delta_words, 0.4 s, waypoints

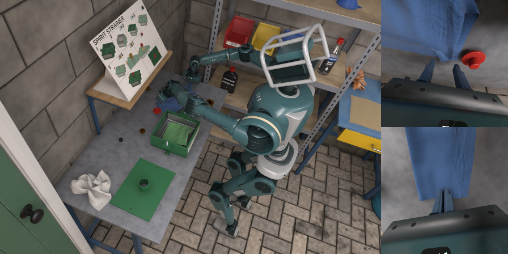R 97 1213 1334, -9 99 -8, -90 -4 44, 3. L -78 1194 1191, -36 88 30, -63 0 -78, 44. Base. Camera 1228, 7 76 64, 100 -9 0

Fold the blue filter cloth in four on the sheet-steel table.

R down 3 tipaway 0 open 4 L left 1 down 5
